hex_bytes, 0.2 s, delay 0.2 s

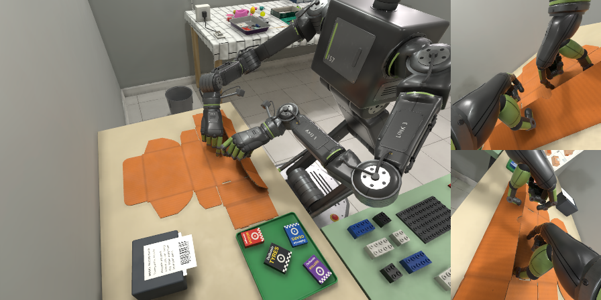R -27 619 611, -1 100 0, 7 0 -100, 48, tips 15 4 123, 14 91 124, 6 44 74, -10 40 66, -21 39 59. L 31 585 518, -35 93 -13, 88 37 30, 25, tips 16 -19 106, 16 -75 108, 6 -44 74, -10 -40 66, -22 -39 60. Base. Camera 1415, 0 73 69, 100 -1 0

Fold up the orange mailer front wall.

800800800800800800A788008008008008008008008008008008008008008008007EA77C6E17C18789ADBB07F280A800800800800800800800800800800800800800800800800
